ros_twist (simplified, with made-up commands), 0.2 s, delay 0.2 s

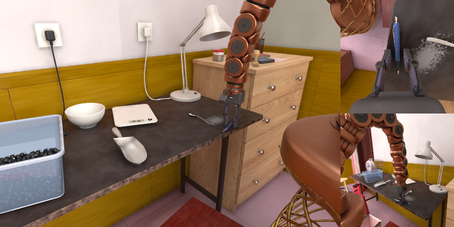R 459 100 17, 0 0 -100, 84 54 0, 28. Camera -219 633 390, 86 -35 -37, -37 -93 0

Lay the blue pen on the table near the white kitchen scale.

twist: {linear: {x: 0.004, y: 0.003, z: -0.002}, angular: {x: 0.01, y: 0.02, z: 0.01}}
gripper: {position: 0.008}
